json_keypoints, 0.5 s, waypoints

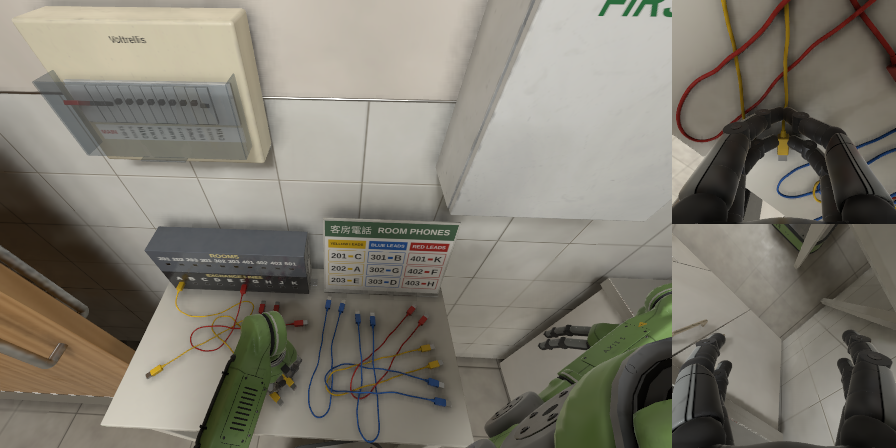R 242 -562 981, 0 0 -100, 77 64 0, 126, tips 18 -74 147, 18 74 147, -18 74 147, -18 -74 147. L 328 104 856, 0 0 -100, 66 -75 0, 0, tips 19 4 147, 18 -5 148, -18 -13 146, -18 12 146. Base. Camera 109 -10 1653, 66 -7 -75, -11 -99 0
{"right": {"points": [241.7, -561.9, 1100.5, 186.0, -608.4, 980.3, 298.2, -514.8, 980.8], "thumb": [18.4, -73.8, 146.7], "index": [18.4, 73.7, 146.7], "middle": [-18.4, 73.7, 146.7], "ring": [-18.4, -73.7, 146.7]}, "left": {"points": [328.4, 103.9, 976.1, 335.0, 96.4, 856.1, 321.9, 111.5, 856.1], "thumb": [18.6, 3.7, 146.6], "index": [18.4, -5.2, 147.8], "middle": [-18.4, -12.5, 146.2], "ring": [-18.4, 11.5, 146.1]}, "base": [0.0, 0.0, 0.000]}

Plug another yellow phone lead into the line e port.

{"left": {"points": [330.6, 108.0, 1004.1, 337.1, 100.5, 884.1, 324.0, 115.6, 884.1], "thumb": [18.5, -27.3, 124.7], "index": [18.4, 39.5, 110.7], "middle": [-18.4, 30.7, 115.7], "ring": [-18.4, -30.6, 115.8]}}
